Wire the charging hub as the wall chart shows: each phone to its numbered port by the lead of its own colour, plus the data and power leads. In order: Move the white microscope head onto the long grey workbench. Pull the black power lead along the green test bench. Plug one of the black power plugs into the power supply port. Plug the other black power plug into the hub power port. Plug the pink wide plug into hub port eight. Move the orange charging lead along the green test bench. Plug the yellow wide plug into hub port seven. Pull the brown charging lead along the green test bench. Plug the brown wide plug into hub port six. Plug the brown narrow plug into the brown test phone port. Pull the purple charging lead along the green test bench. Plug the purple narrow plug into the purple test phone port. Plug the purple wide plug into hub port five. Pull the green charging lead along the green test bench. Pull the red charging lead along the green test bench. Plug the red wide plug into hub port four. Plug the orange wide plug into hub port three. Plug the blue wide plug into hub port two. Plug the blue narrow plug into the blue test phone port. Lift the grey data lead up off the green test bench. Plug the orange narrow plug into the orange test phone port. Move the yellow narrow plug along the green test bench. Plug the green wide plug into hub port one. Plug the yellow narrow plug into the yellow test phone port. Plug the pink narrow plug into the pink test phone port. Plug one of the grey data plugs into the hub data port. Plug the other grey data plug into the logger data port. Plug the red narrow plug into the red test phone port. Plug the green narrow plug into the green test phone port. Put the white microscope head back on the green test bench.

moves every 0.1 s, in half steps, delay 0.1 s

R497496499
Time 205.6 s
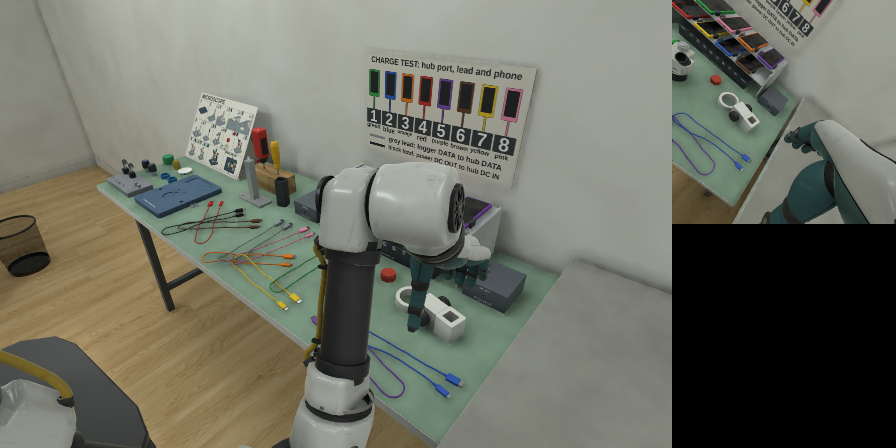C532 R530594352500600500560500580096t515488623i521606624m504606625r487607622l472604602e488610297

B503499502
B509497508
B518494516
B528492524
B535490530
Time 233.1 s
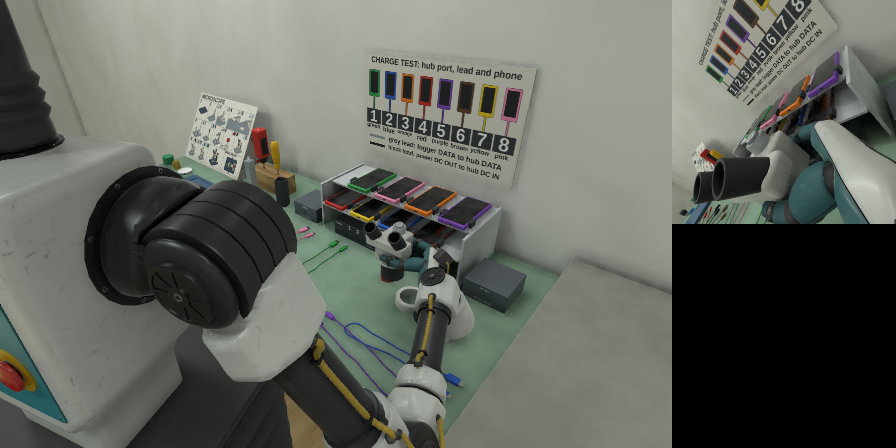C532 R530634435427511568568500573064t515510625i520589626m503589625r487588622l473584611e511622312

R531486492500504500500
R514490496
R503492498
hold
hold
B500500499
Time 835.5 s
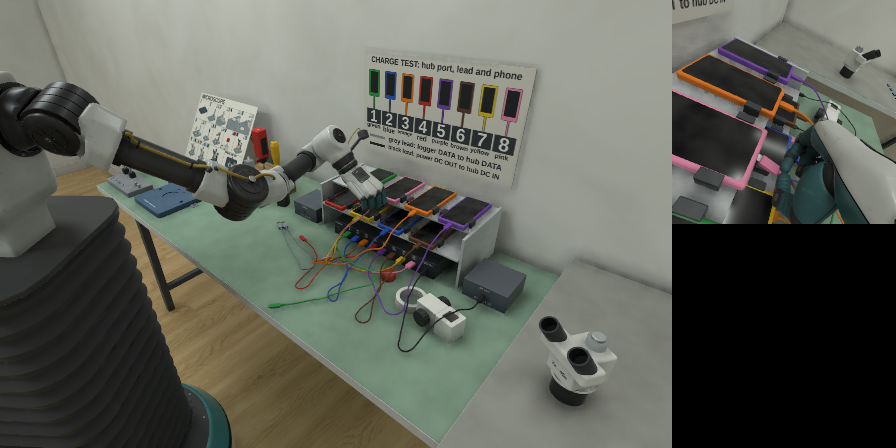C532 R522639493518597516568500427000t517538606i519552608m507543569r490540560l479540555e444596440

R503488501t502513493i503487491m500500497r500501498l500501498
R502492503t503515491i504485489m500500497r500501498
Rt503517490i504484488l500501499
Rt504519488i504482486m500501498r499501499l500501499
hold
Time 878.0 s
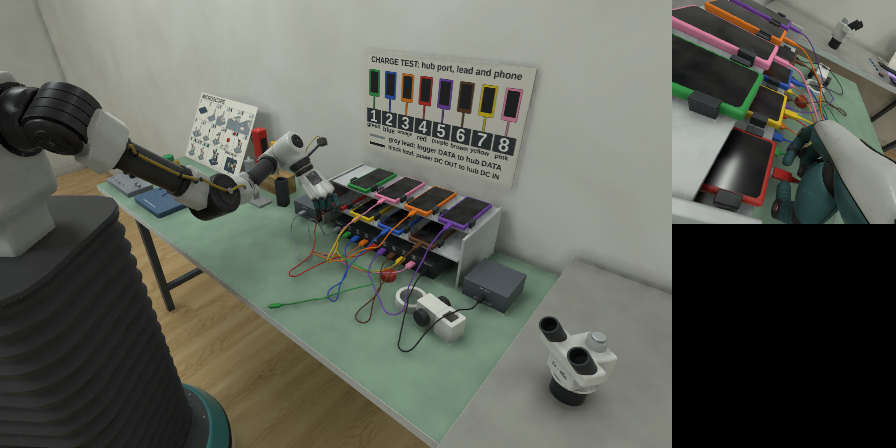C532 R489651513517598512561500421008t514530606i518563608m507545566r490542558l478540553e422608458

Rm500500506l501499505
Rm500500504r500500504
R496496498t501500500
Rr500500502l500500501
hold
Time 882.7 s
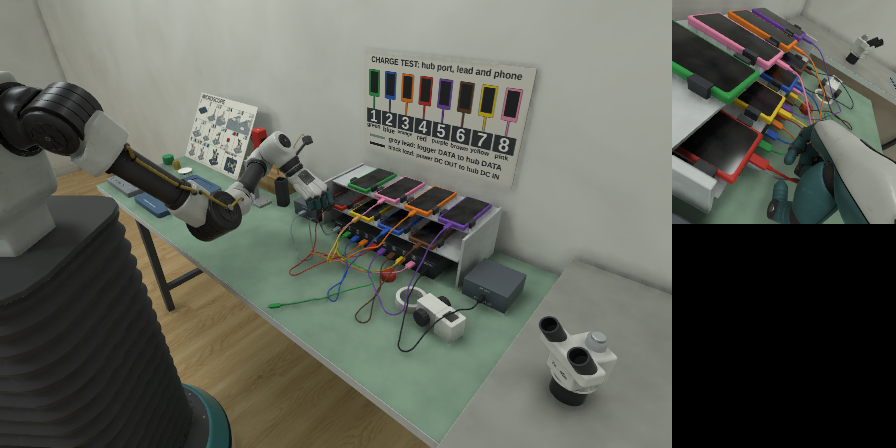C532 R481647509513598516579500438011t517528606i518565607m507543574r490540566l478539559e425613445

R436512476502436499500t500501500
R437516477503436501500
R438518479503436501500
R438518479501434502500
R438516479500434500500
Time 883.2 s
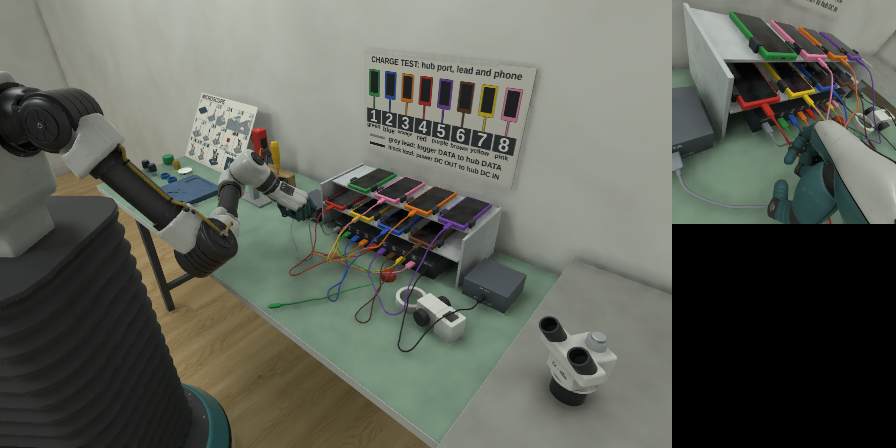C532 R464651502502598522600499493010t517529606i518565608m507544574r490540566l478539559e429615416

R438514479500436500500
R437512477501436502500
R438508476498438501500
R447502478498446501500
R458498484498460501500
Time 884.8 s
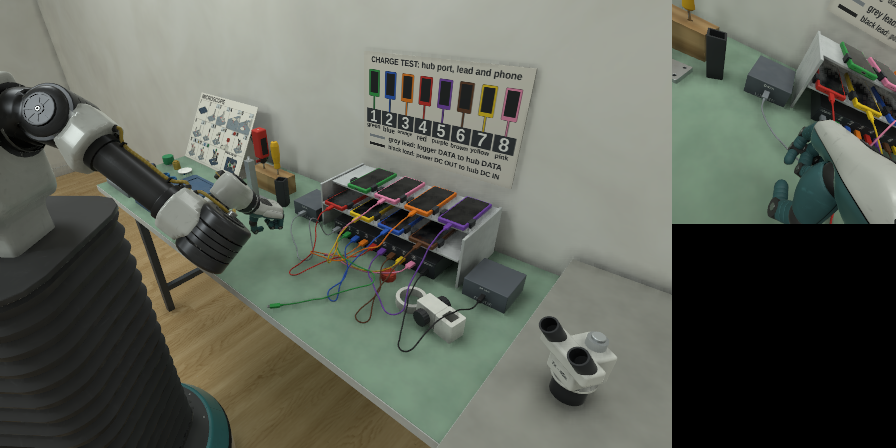C532 R444655494487598517579500561010t517529606i518565608m507544574r490540566l478539559e443593392

B500499498
B498494493
B496486484
B494479475
B492473468
B491467461
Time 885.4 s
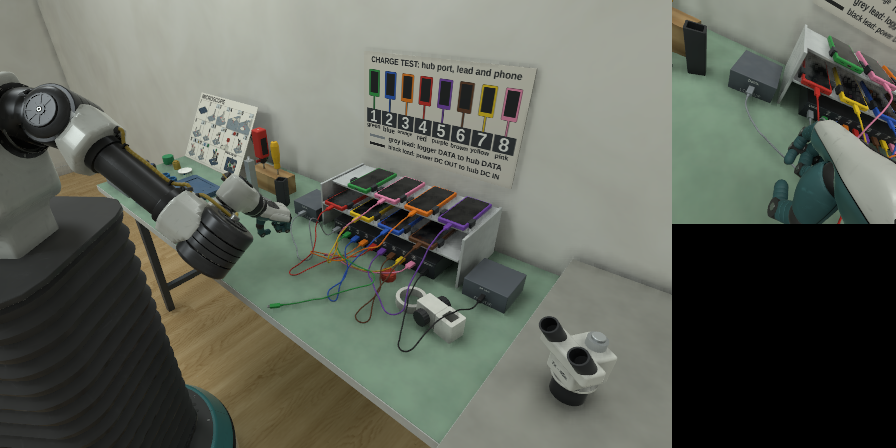C532 R452655488488598517582500557010t517529606i518565608m507544574r490540566l478539559e447593386

B490464457
B488462455
B488462454
B489463456
B490465458
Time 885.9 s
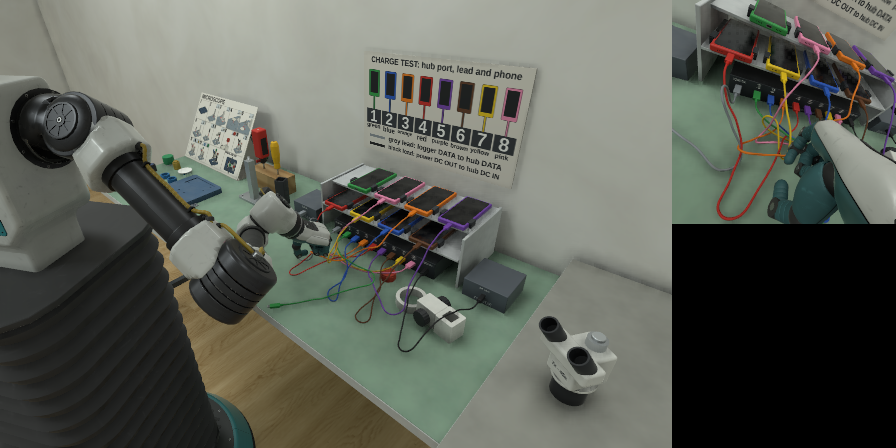C532 R481655460491598519590500544010t517529606i518565608m507544574r490540566l478539559e459593360

B491470464
B493476471
B495482479
B497490488
hold
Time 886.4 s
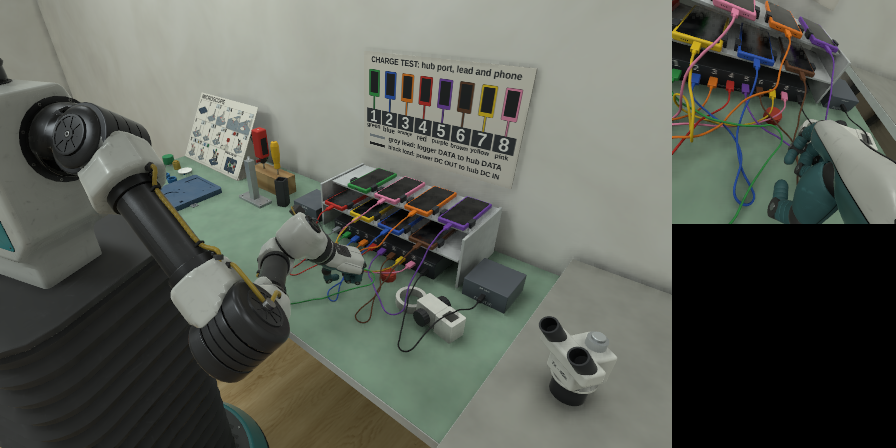C532 R499655435493598520595500532010t517529606i518565608m507544574r490540566l478539559e465593339

hold
hold
R501500502
hold
hold
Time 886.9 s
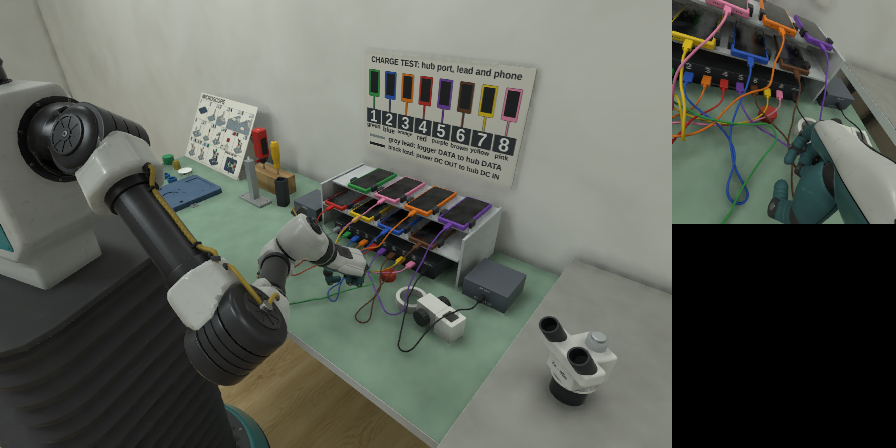C532 R499655434494598520595500531010t517529606i518565608m507544574r490540566l478539559e465593338

hold
hold
R482500505500484500500
R463502506500466500500
R446504505499452498500
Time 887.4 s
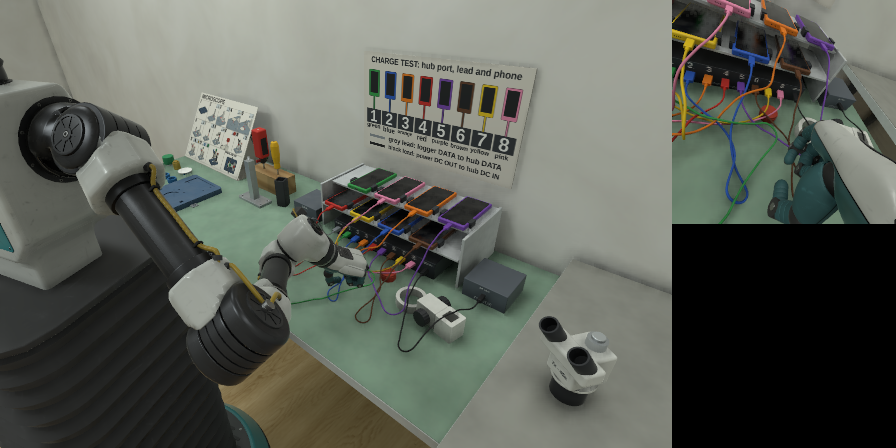C532 R498655434493598520593500536010t517529606i518565608m507544574r490540566l478539559e466592337

R437506506499442498500
R434508505498436501500
R436508504499434503500
R440510504501436502500
R443510504500438500500
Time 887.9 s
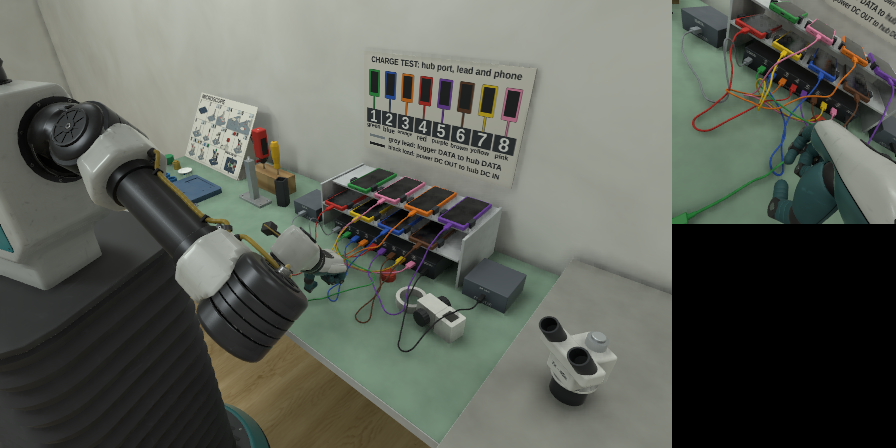C532 R482657434485598512562500578010t517529606i518565608m507544574r490540566l478539559e474577336

R447510504500442500500
R452512503499448503500
R460518501498454501500
R467524501500460500500
R472524502501470502500
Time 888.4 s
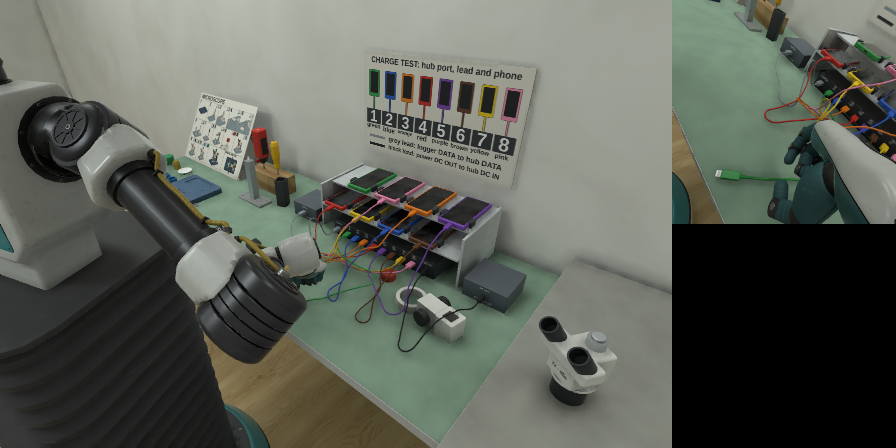C532 R469661434480598503516500599010t517529606i518565608m507544574r490540566l478539559e471581335

R485514503501482502500
R494502502
hold
hold
R482506502499494498500t500501500i500499500
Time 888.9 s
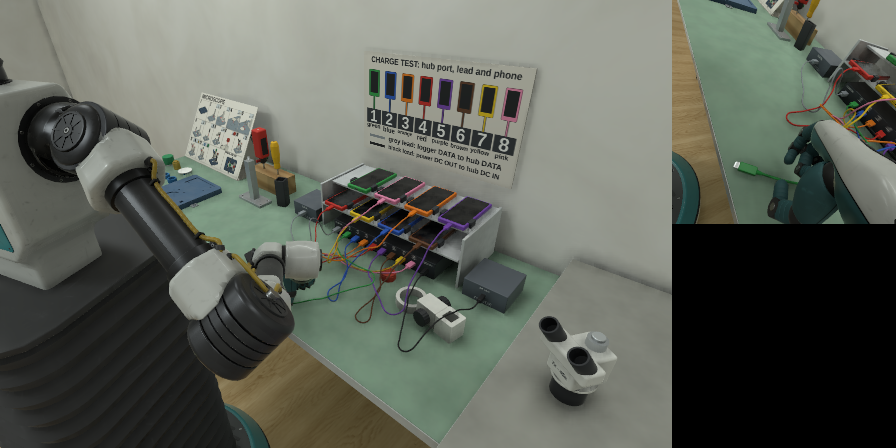C532 R466665434479598501502499600010t517529606i518565608m507544574r490540566l478539559e468587336

R464514504499486498500t500503499i500497499m500500498r500500498l501501499
R456520506498482501500t500501500i500499500m499500500r500501500l501500500
R457524504498480501500m500500501r500500501
R471528503t500499501m500500501r500500501l500500501
R488528503500496500500
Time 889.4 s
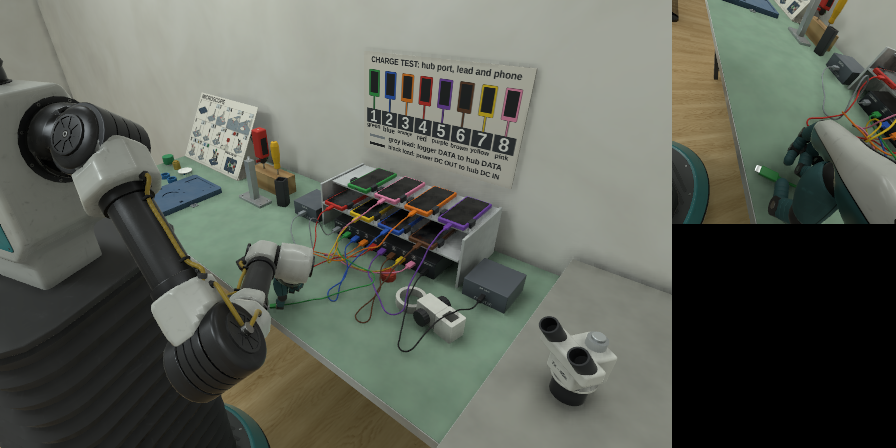C532 R458669434479598497489500599008t517531606i518564607m506544574r490540566l479539559e456600336

R497524502
R499514503
R500506500
hold
Rt500499500
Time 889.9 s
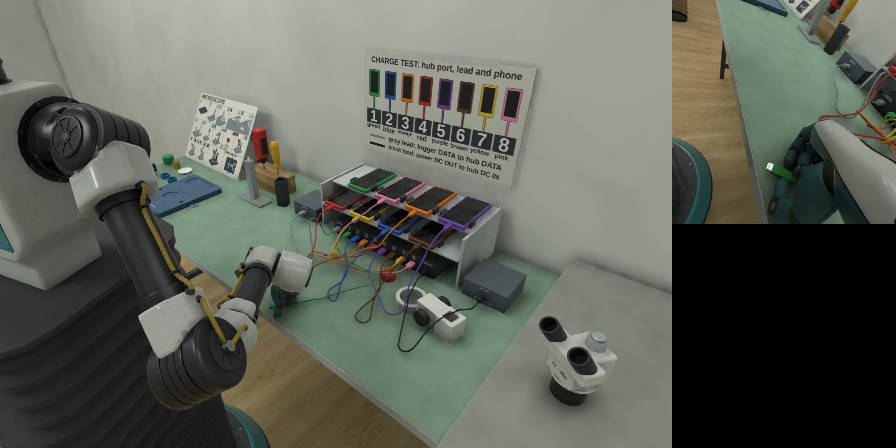C532 R456675434479598497487500599008t518531606i518564608m506544574r490540566l479539560e450606338

Rt500505500i501495500
hold
Rt500504500i500495500
Ri500495500
Rt500499499i500498499
Rt501506496i502492495m500500498r500500498l500500498
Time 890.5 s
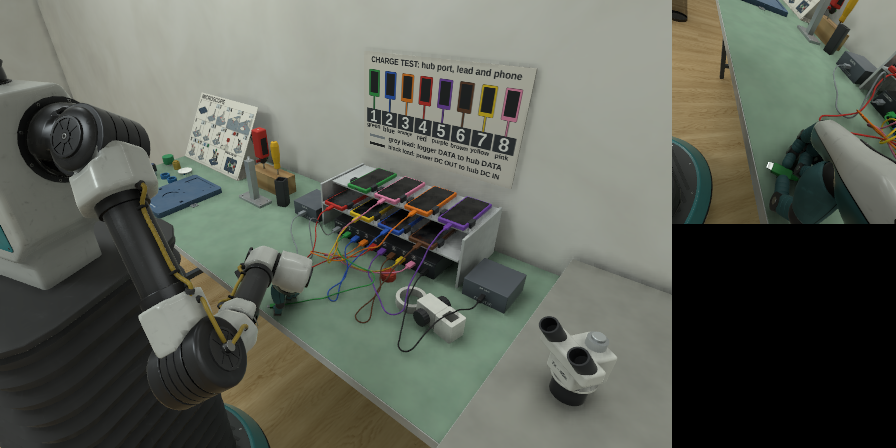C532 R456675434479598497487500599002t518534606i518558608m506544574r490540566l479539560e450606338

Rt502514492i503487491m500500497r500500497
Rt502516492i503486491m500500497r500500497l501500497
R498498501i503485492m500500497r500500497
R499488503t501517491i503484491m500500497r500500497l501501497
R501476502m500500497r500500497
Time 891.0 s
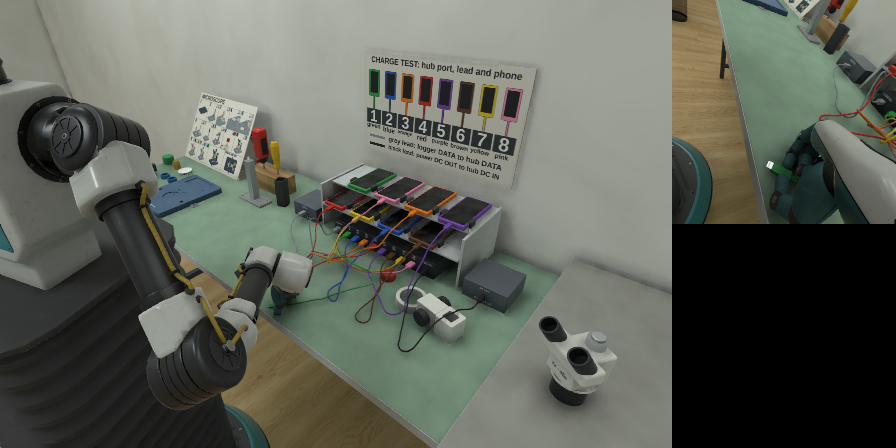C532 R456675434479598497488500599001t518535606i518558607m506544570r490540562l479539556e450606338

R502458503t501513492i503487492m500500497r500500497l500500498
R502444503t500508496i501491495m500500497r500501497l500500498
R502440503t501507496i502492495m500500497l500500498
R502446503t500507496m500500497r500501498l500501498
R499468503r500501498l500501498
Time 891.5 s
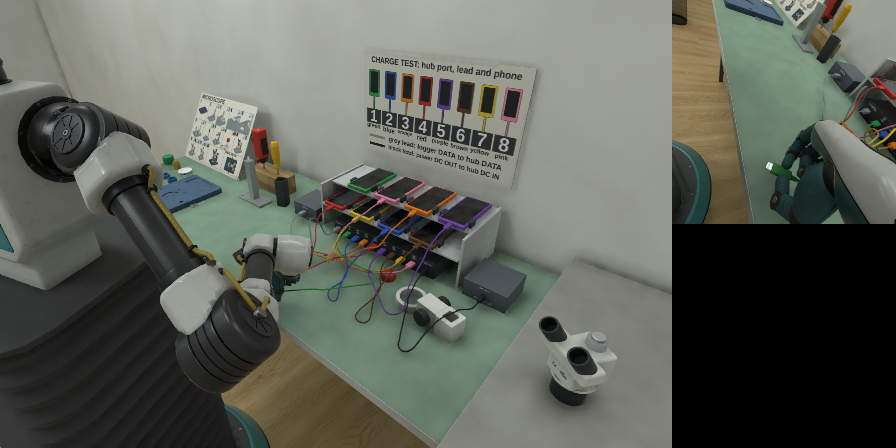C532 R457662434480598497488500599001t518535606i519558608m507544565r490541558l479540553e463593336

hold
Ri501493496m500501499r499501499l500501499
hold
R501496504
R506478513500508500500
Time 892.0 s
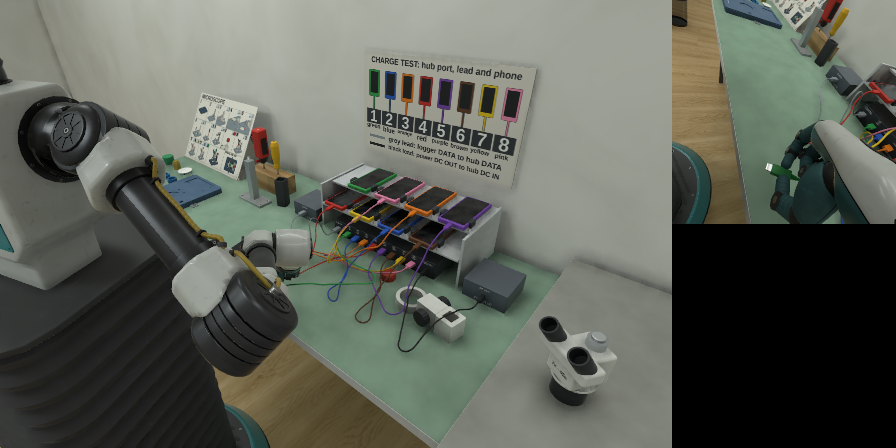C532 R457660434479598497488500599001t518535606i519558608m507545563r490542556l478542551e469587336

R514458524500518500500
R525442541499532503500
R533436553501544504500t501508496i501491495r500501500
R541432562501552504500i501492495
R548436562501558502500t501510495i501490494
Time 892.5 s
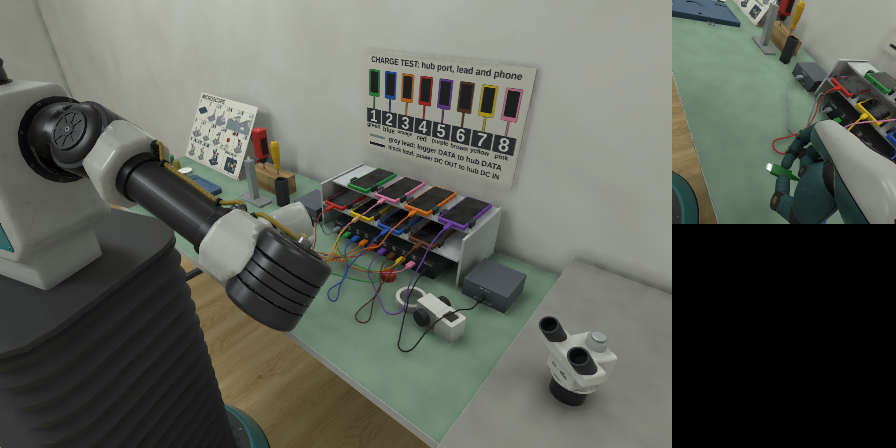C532 R464647444477597503514500599001t518535606i519558608m507545563r490543556l478542551e479575342

R553440558501562502500t501512494i502488493
R553444554501562502500t502514493i503487492
R554448548500562500500t502515491i503485490
R556454544499562498500t502517490i503484489
R557460539498560497500i504484489
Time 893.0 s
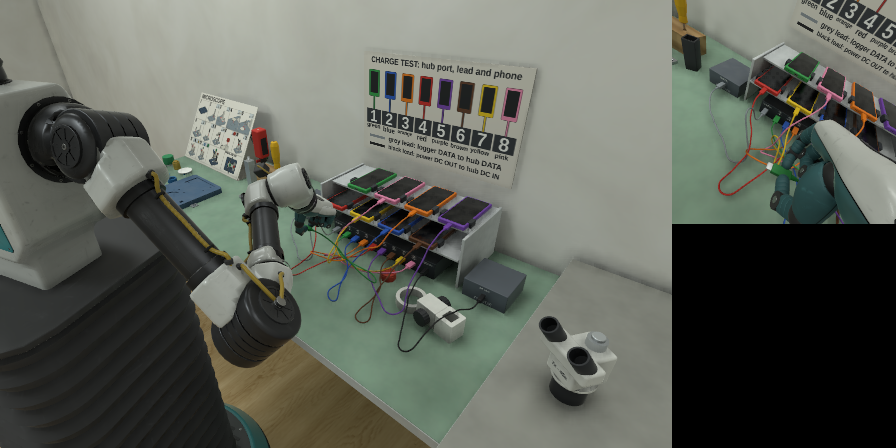C532 R479632458481597516565500576001t518535606i519557608m506545563r490543556l478542551e468601351

R555466533496560498500t502518490i503482489
R546474522496550498500
R536482514494538499500
R521490506496522498500
hold
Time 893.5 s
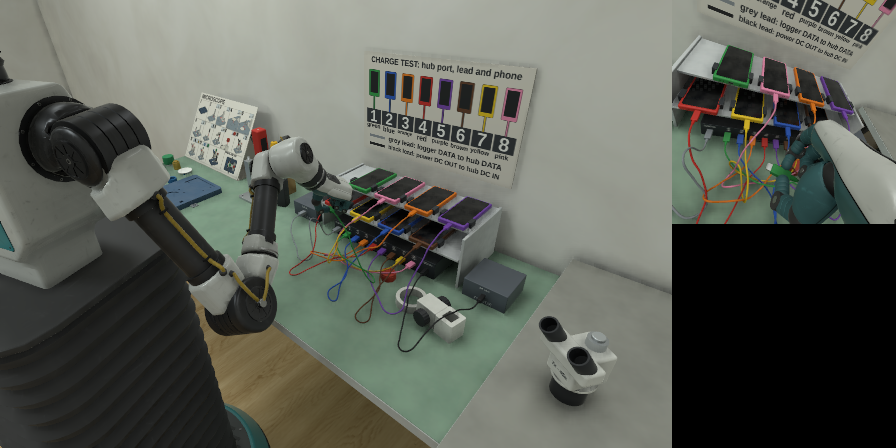C532 R493625465491598520592501540001t518535606i518557609m507545563r490543556l478542551e453622380

Rt502516491i503485490r500501499
Rt501511494i502489493m500501499l500501499
Rt501509495i502491494
hold
Rl500499500
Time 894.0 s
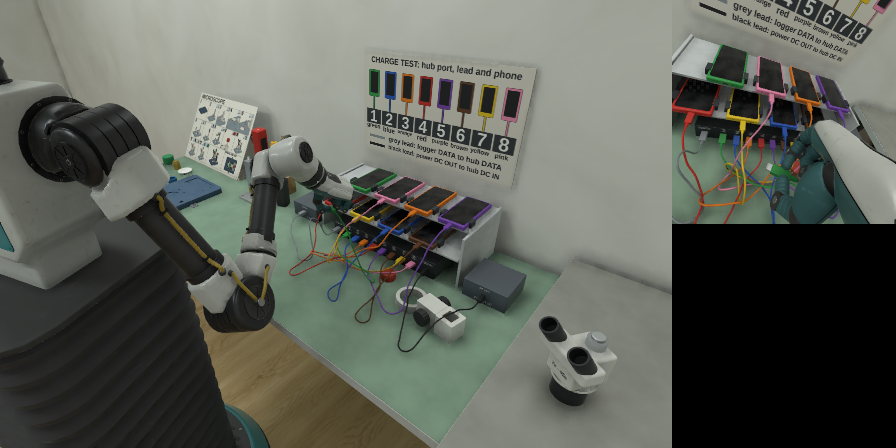C532 R493625464492598520592500539002t518535606i519557609m506546562r490544555l478543550e452622382

R496496501
hold
hold
R497498499
hold
B501503500
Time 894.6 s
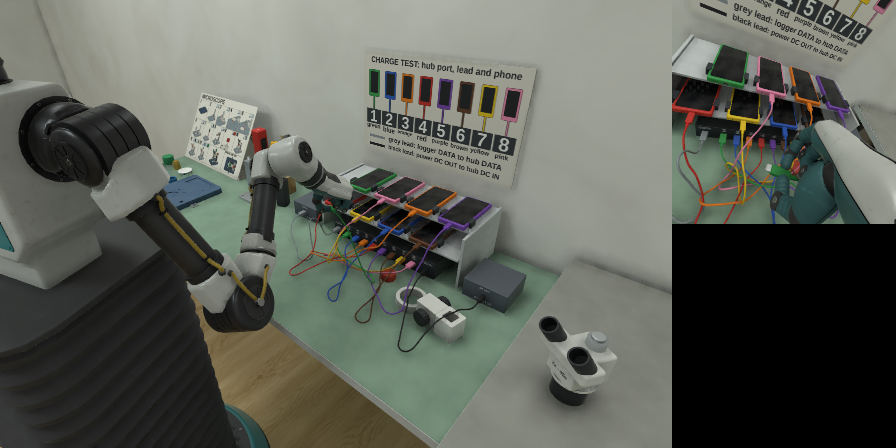C532 R493625464492598520592500539002t518535606i519557609m506546562r490544555l477542550e451623382

B504512500
B509527499
B514540498
B517547498
B517548499
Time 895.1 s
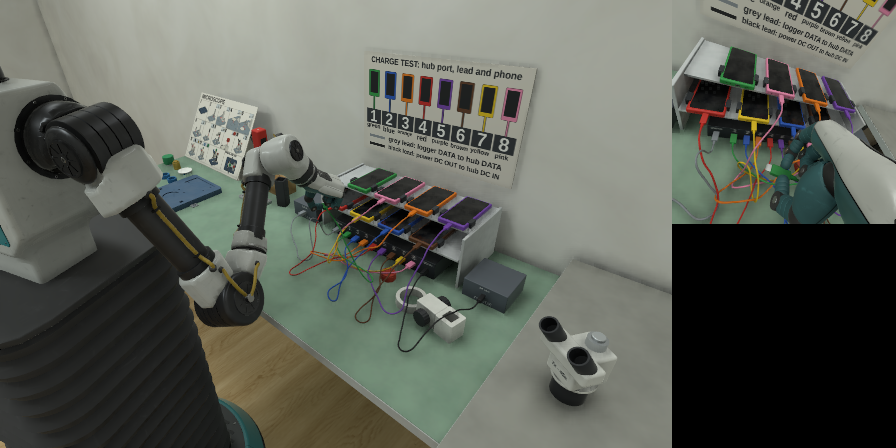C532 R486625470492598520592500538002t518535606i519557609m506546562r490544555l477542550e442623390

B515541499
B511529499
B504512499
hold
hold
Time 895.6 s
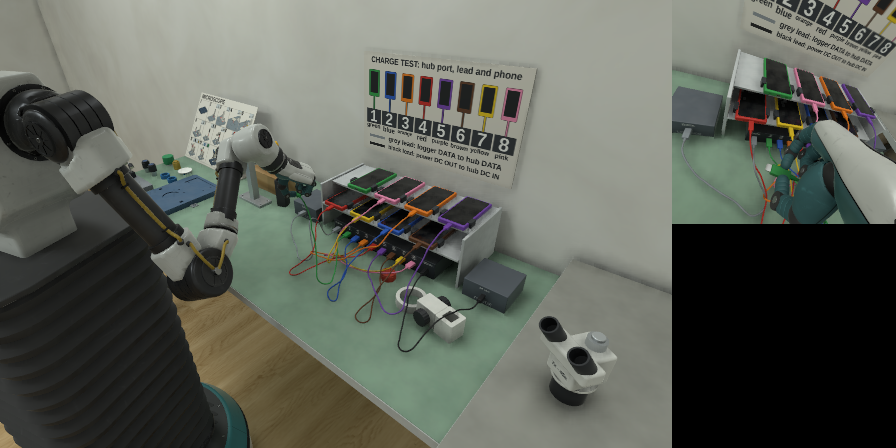C532 R470624485493598519593500538002t518535606i519557609m506546562r490544555l477542550e430622401

hold
hold
hold
Rt502509496m500499501l501500501
hold
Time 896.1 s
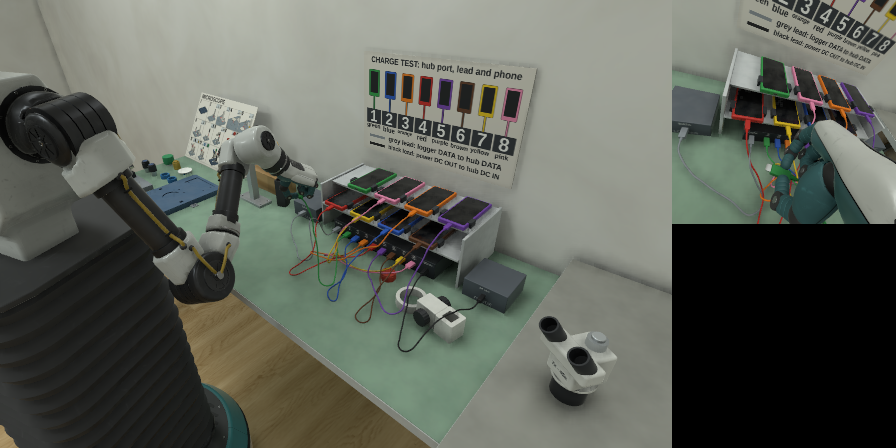C532 R471625484492598520592500538002t518535606i519557609m506546562r490544555l477542550e429623402

hold
hold
hold
hold
R517496518500514500500
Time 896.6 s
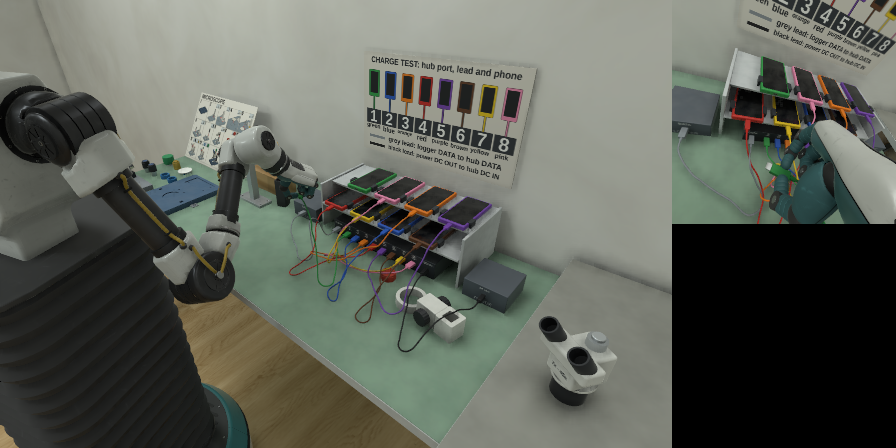C532 R471625484492598520592500538001t519534606i519557608m507545563r490544556l478542551e429622402

R539494534503532501500
R554498548503548501500i501490494
R563500554500558500500
R559504552499562498500t501512494i502489492
R554508548499564498500t501514493i502487492
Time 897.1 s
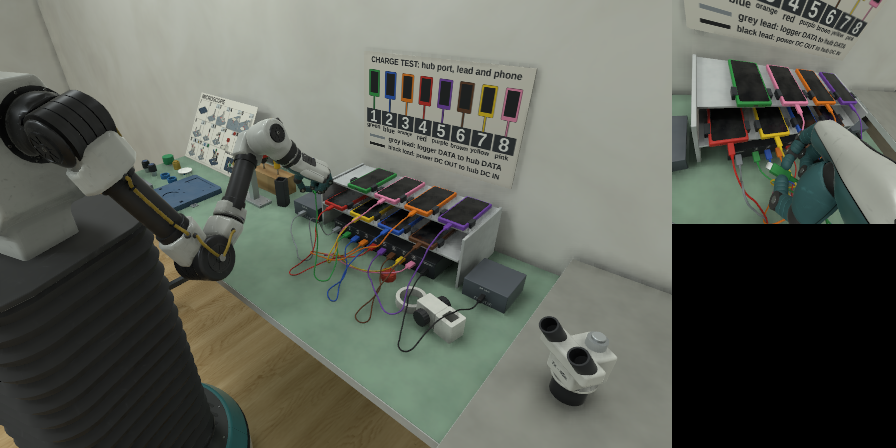C532 R483625493498597523600501507001t519534607i519557608m507545563r490544556l478542551e425623422

R549514544499564498500t501515492i501486490
R545516539499562498500t502517491i500484489
R542522537499560498500t503518489i501482487
R537526533499556498500i502482487
R532530529499544498500i504483487
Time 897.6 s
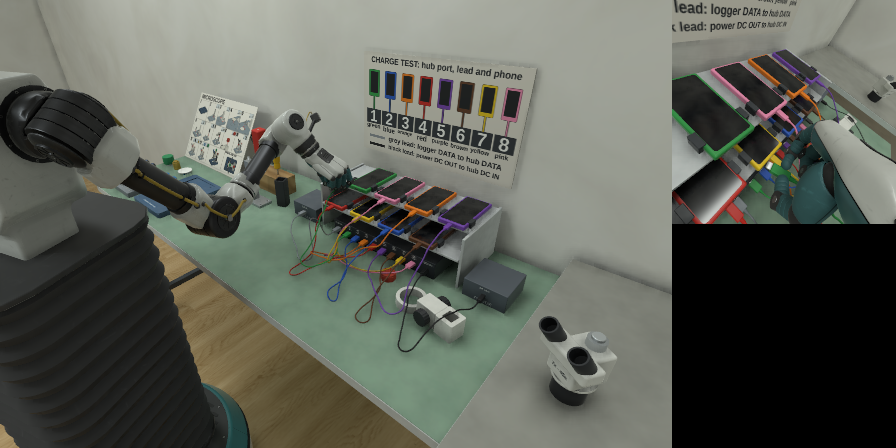C532 R497630505510598519587501451001t518535607i518557608m507545563r490544556l478542551e425612448

R528534527499532498500t502519488
R517526518500520500500
R506510506
Rt501517490i503485489
Rt501512493i503488492m500501499l500501500
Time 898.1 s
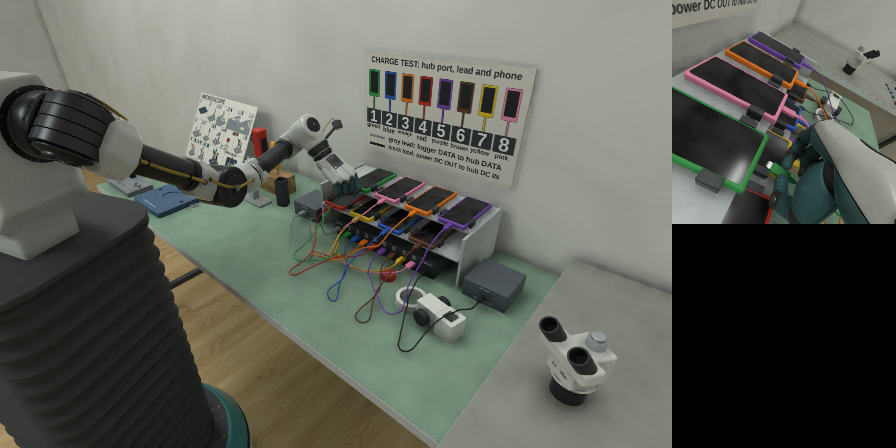C532 R504637511515598515571500430001t519535607i519557608m507545563r490544556l478542551e428601459

R496496498t500509495i501491494
hold
R497496499l501500500
R500496500499494503500
R501494502497486507500
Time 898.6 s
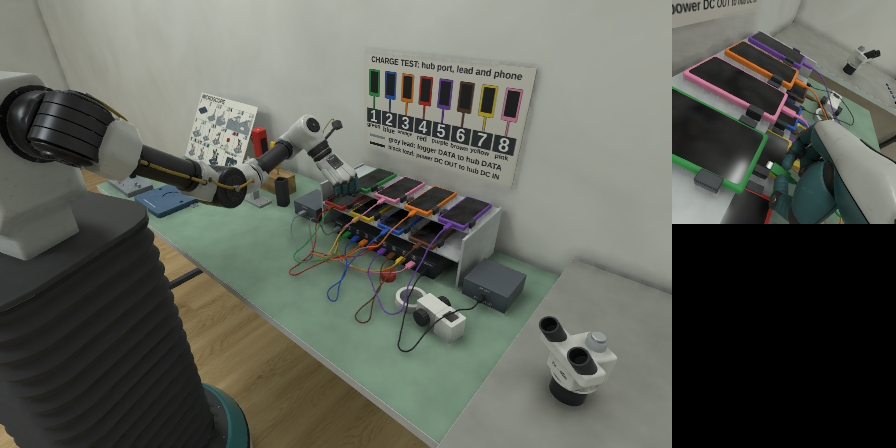C532 R504638510515598515571500430002t519534607i518557608m506546562r490544555l478543551e427601459

R504494502496484508500
R502496503497486507500
hold
R497496499
hold
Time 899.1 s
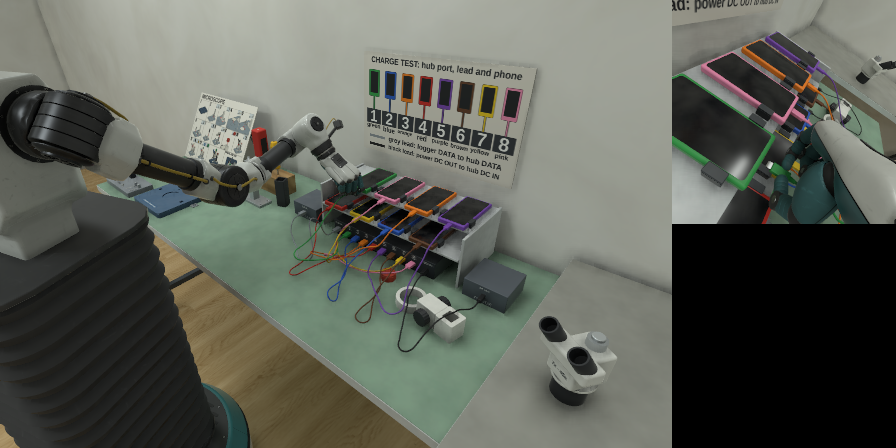C532 R504638511508599514579503438002t519534607i518557608m506546562r490544555l478542551e429600458

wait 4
R498494497
hold
hold
hold
R497496499
R498498501501498502500
R501498504504498502500
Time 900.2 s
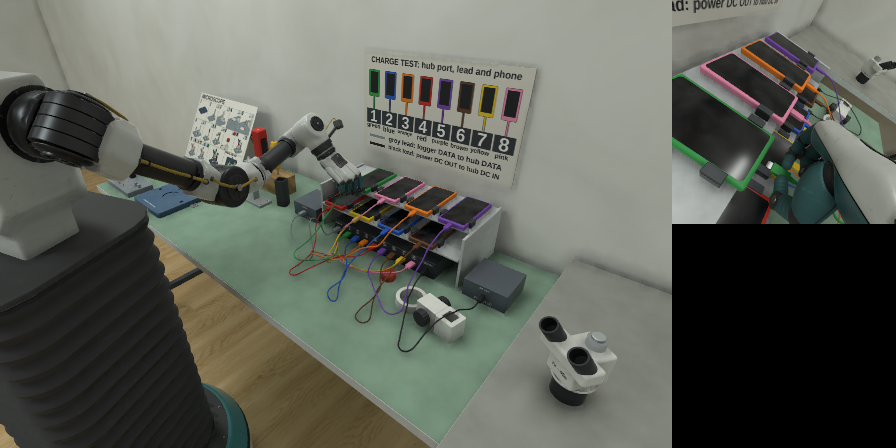C532 R504637511508599514579503438002t519534607i518557608m506546562r490544555l478542551e429601458

R502496503
R501494502
R501496502
R502496503
R502494503
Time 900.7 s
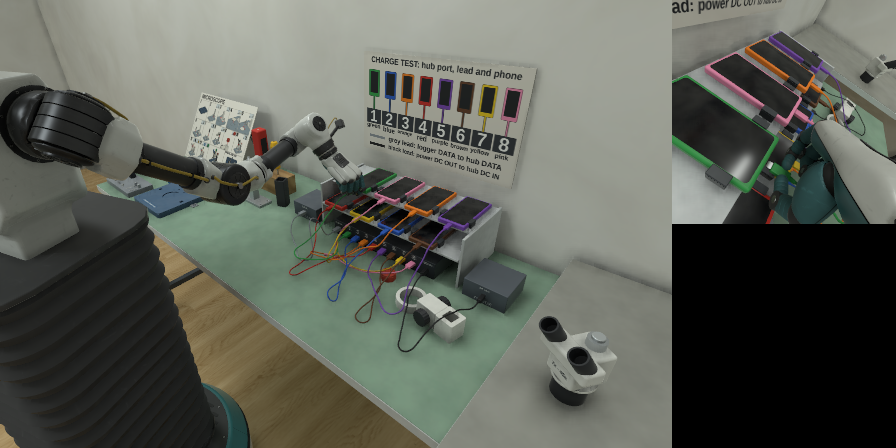C532 R505638512506599516579504439002t519534607i518557608m506546562r490544555l478542551e430600459

R501494502
R499496503t499510494m500499501
Rt500512493i503489493
Rt501514493i503487492
Rt501515491i501485490
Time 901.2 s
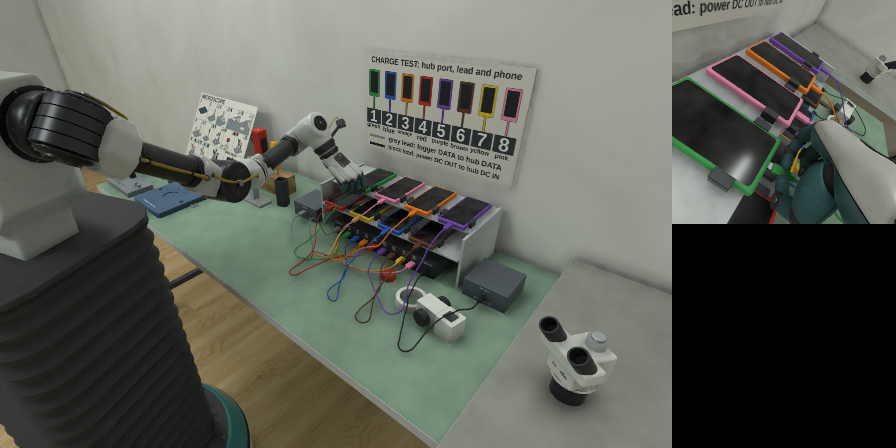C532 R506637512507599515579504439000t518536606i523557608m507545563r490544555l478542551e430598460

Rt502516491i499484489
Rt503511494i501487492m500500499
Rt502508496i500489494
R497496499t503510494i501488492
R498496501500502500500t503512494i502487492
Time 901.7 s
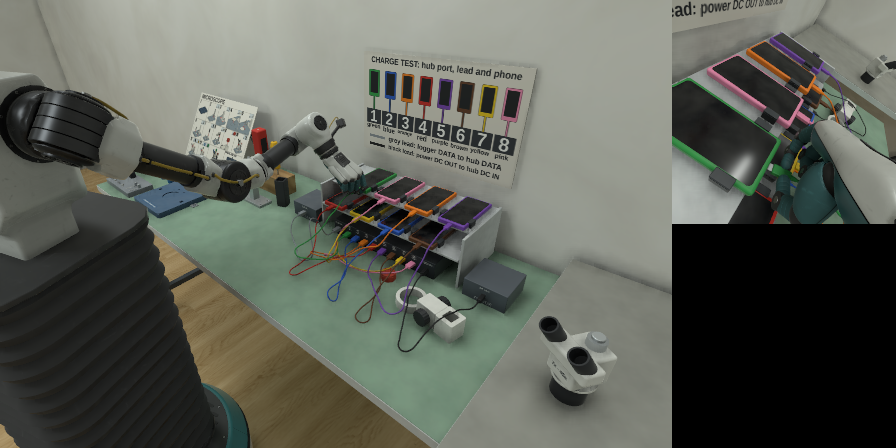C532 R506637513506599516579505439001t517535607i518557608m507545562r490544555l478542551e430598460

R499494503500508500500t502509495i501490494
R501494504500512500500t502511494i501489493
R503494505499514498500t503514493i503487492
R503494505499510498500t503515491i503485490m500500501
R502492506502506499500t504517490i504484489
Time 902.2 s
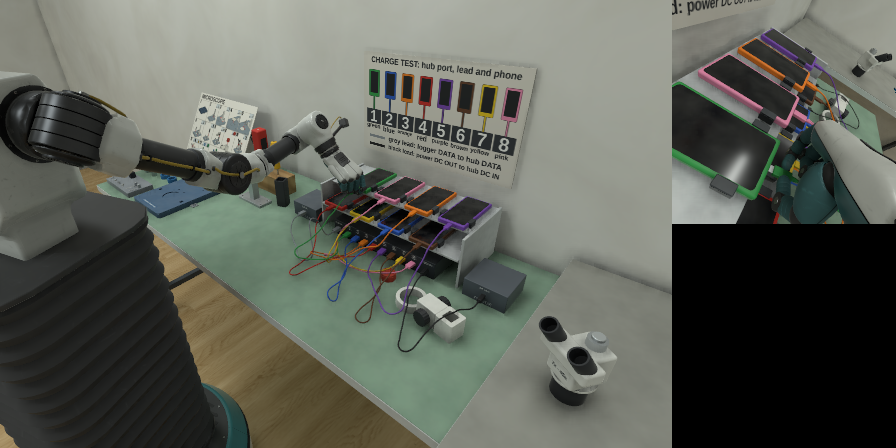C532 R507637513508599514573504432001t516535606i518557608m507545562r490544555l478542551e431595462

Rt505519489i504482487
hold
hold
R499494503505500504500
R499494503508498509500
